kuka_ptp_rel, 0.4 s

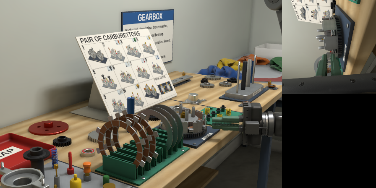R joints 75 72 114 123 90 -95, 371 -308 46, 95 -31 -5, -5 2 -100, 7. Torso joints 499. Base. Camera 713 662 394, -13 -96 -26, -99 13 1

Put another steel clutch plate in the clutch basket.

PTP_REL {A1 -1.35, A2 -11.68, A3 -2.53, A4 -12.30, A5 -11.35, A6 16.36}
GRIP(16.4)
